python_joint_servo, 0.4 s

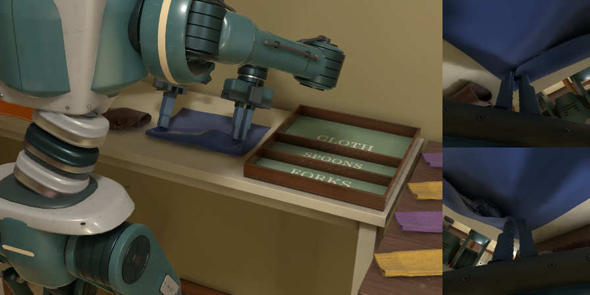R joints 63 32 -81 77 91 -100 1, 410 -175 28, -50 2 -86, 60 -71 -37, 10. L joints 58 5 -72 60 78 -107 3, 410 19 24, -51 4 -86, -68 -63 37, 10. Torso joints 377. Base. Camera -886 -650 719, 82 33 -46, 38 -93 1
right.servo_j([1.092, 0.554, -1.406, 1.343, 1.587, -1.749, 0.013])
right.gripper.move(0.010)
left.servo_j([1.017, 0.081, -1.256, 1.054, 1.367, -1.861, 0.053])
left.gripper.move(0.010)
torso.move(0.377)
base.move(0.000, 0.000, 0.000)

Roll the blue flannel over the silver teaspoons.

right.servo_j([1.106, 0.555, -1.399, 1.330, 1.592, -1.764, 0.001])
right.gripper.move(0.012)
left.servo_j([1.041, 0.084, -1.266, 1.043, 1.389, -1.866, 0.044])
left.gripper.move(0.012)
